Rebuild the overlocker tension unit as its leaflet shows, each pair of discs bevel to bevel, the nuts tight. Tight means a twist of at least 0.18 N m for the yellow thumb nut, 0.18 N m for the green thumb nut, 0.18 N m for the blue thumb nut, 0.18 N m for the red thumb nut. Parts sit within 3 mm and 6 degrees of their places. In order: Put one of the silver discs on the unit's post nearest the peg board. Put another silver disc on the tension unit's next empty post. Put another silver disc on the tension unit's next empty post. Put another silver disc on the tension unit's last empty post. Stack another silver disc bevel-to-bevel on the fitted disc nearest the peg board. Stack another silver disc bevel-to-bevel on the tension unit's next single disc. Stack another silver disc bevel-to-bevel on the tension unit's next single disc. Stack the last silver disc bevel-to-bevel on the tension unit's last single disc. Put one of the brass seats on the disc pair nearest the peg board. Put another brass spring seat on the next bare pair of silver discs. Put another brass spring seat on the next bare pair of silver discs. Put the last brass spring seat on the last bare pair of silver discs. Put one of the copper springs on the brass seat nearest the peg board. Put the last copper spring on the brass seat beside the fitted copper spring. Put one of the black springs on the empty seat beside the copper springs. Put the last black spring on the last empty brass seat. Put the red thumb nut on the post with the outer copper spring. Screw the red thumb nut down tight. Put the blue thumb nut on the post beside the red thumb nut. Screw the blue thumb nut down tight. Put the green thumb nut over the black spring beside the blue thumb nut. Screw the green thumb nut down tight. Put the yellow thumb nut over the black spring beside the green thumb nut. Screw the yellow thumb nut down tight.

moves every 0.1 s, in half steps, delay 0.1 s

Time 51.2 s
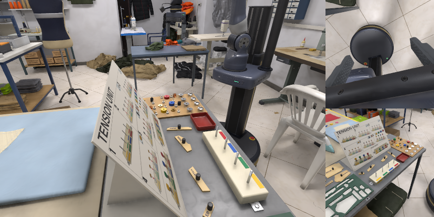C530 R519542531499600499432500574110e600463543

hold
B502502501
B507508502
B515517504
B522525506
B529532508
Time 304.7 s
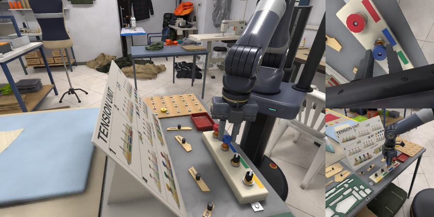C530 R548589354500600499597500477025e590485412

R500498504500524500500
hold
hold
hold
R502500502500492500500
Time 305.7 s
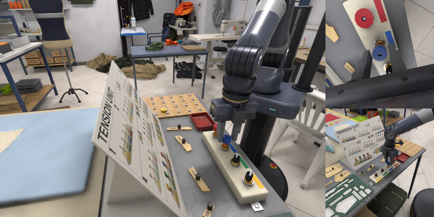C530 R548589354500600500598500521033e590485411

R500498502500390500500
R502498502500390498500
R502498502500390498500
R500500502500390500500
R500500502498392500500
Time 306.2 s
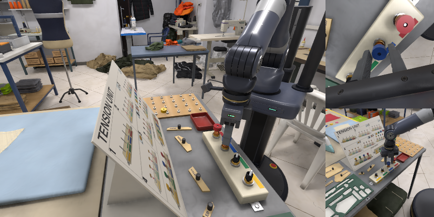C530 R548589354500600500532500595033e590485411

R500498502500390500500
R500498504500390500500
R500498502500390500500
R500498502500390498500
R500498502500390500500
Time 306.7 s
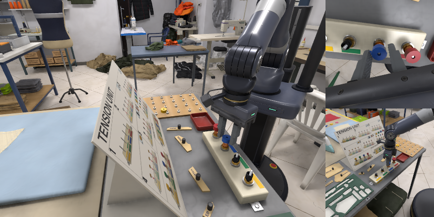C530 R548589354500600499436500577033e590485412

R500500502500388500500
R502498502500390500500
R502498502500390500500
R500498502500390500500
R500498502500390500500
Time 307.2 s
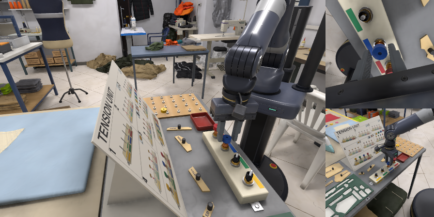C530 R548589354500600500401500484033e590485412

R500498502500390500500
R500498502500392500500
R500498502500390500500
R502500502500390500500
R502500502500390500500
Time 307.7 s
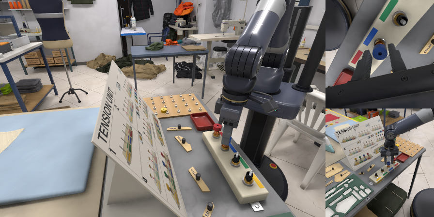C530 R548589354500600500462500407033e590485411

R500498502500390498500
R500498502500390498500
R500498502498398500500
R502498502498434500500
R500498502
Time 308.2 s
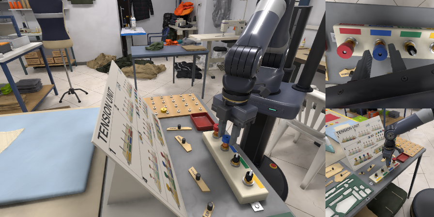C530 R548589354500600499555499417033e590485411

hold
R500498502500500500493
hold
R500498502500500500493
hold
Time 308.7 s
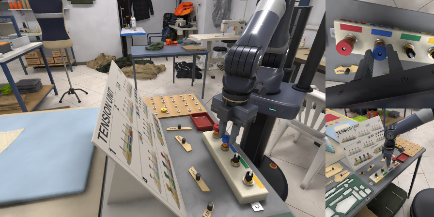C530 R548589354500600499559499419026e590485412

R500498504500502500493
hold
hold
R500498504500546500500
R500500504500590500500
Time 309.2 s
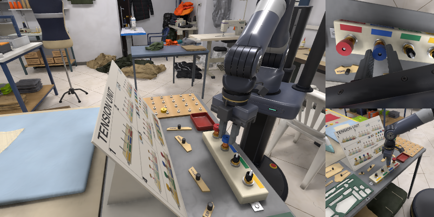C530 R548589354500600499555499417025e590485412

R500500504500608500500
R500498504500610500500
R500498504502610500500
R500500504502612500500
R500500504502612500500
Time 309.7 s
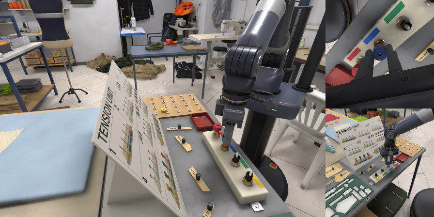C530 R548589354500600499459499409025e590485412

R500500504502610500500
R500500504502610500500
R500498504502608500500
R500498504502610500500
R500500504502610500500
